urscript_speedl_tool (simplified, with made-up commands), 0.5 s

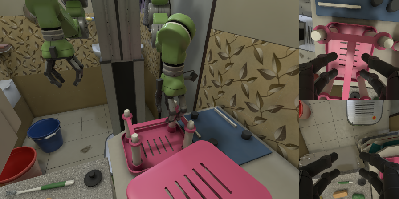R -303 255 520, 0 100 0, 98 0 18, 39, tips 18 -28 147, 18 27 146, -18 27 146, -18 -27 146. L 63 328 418, -2 100 1, 38 1 -93, 45, tips 18 31 146, 18 -30 147, -18 -30 147, -18 30 147. Base. Camera 487, 0 55 84, 100 1 0

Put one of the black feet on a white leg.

right: speedl(in_tool([0.000, 0.001, 0.000, 0.00, 0.00, 0.00]), a=5)
right: rq_move(174)
right: set_thumb([0.000, 0.000, 0.000])
right: set_index([0.000, 0.000, 0.000])
right: set_middle([0.000, 0.000, 0.000])
right: set_ring([0.000, 0.000, 0.000])
left: speedl(in_tool([0.132, 0.021, -0.047, -0.02, 0.01, -0.59]), a=5)
left: rq_move(157)
left: set_thumb([0.000, 0.000, 0.000])
left: set_index([0.000, 0.000, 0.000])
left: set_middle([0.000, 0.000, 0.000])
left: set_ring([0.000, 0.000, 0.000])
set_base([0.000, 0.000, 0.000])
